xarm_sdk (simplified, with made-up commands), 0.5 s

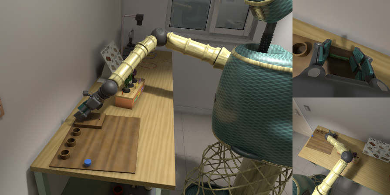R 905 148 62, 68 17 -72, 24 -97 0, 67. Base. Camera 349 1071 735, 18 -87 -47, -97 -24 8
arm.set_servo_cartesian([905.3, 147.8, 61.9, 179.8, -44.2, 14.2])
arm.set_gripper_position(505)
base.move(0.0, 0.0, 0.0)

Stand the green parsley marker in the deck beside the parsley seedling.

arm.set_servo_cartesian([905.1, 148.3, 62.4, 179.8, -44.2, 14.2])
arm.set_gripper_position(399)
